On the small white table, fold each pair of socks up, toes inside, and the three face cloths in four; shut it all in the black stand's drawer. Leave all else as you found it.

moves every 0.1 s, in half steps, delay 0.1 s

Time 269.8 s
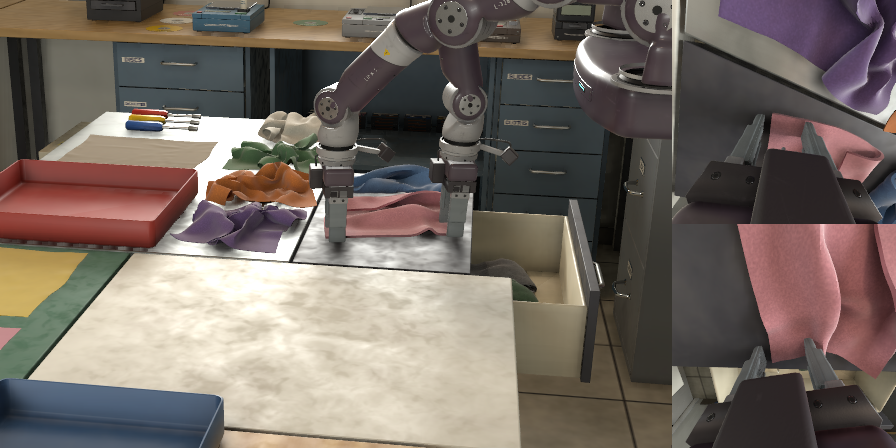C520 R552661689495600502490497599056e552534686 L502662683499600504490496599054e550561654

R500510500
hold
R501508498 L502504494
R501508496496500501490 L502504492496500501492
R502508494494500500500 L503504490
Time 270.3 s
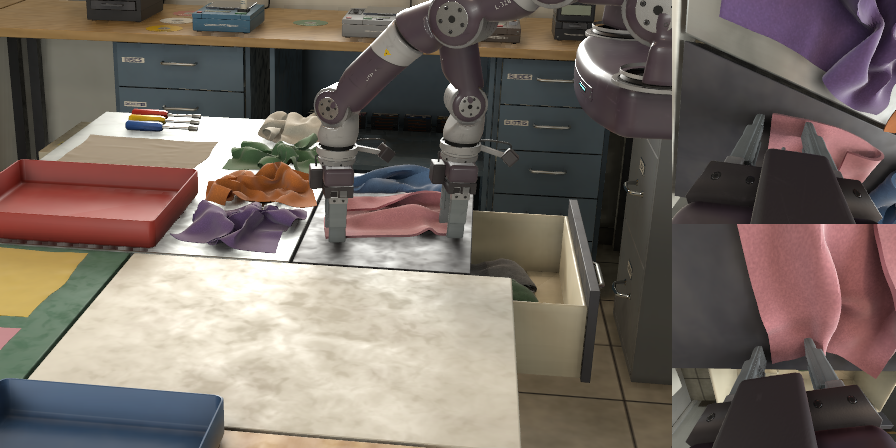C520 R552661689494600504490496599055e552534685 L502662682499600504490496599052e549561654

R502508492494500498490 L505504489494500498490
R502508492 L505504485
R502508492496498499492 L505506485498500499492
R503508490 L505506485
R503510490496500499490 L506506485498500499492
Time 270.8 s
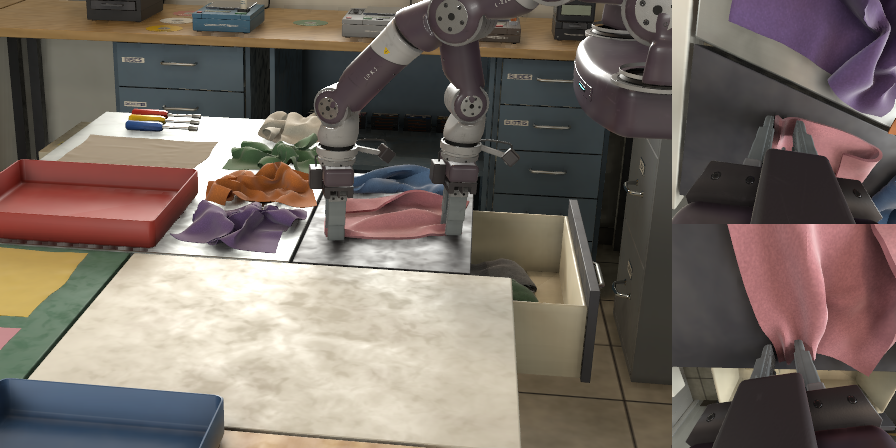C520 R552661688494600502490497599030e552534685 L502662681499600502489498599029e549560653

R502510492496500499490 L506506487
R502510492496500499490 L504506487496500499490
R502510492496500499490 L505506485496500499490
R502510492497498497494 L505506485498500499493
R504510495497498497494 L503506488498500499493
